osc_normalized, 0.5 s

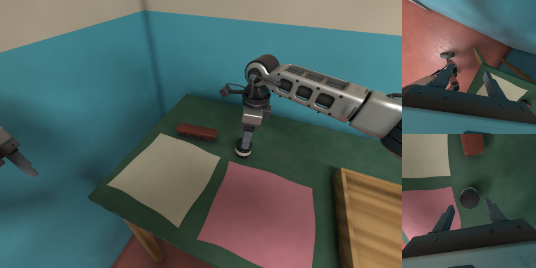R 525 -138 84, 0 0 -100, 96 -26 0, 69. L 301 369 157, 0 0 -100, 97 -26 0, 69. Base. Camera 122 0 476, 72 0 -69, 1 -100 0

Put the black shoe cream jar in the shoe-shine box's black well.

[0.004, -0.002, -0.186, 0.000, 0.000, 0.000, -0.26, 0.000, 0.000, 0.000, 0.000, 0.000, 0.000, -0.26, 0.000, 0.000, 0.000]
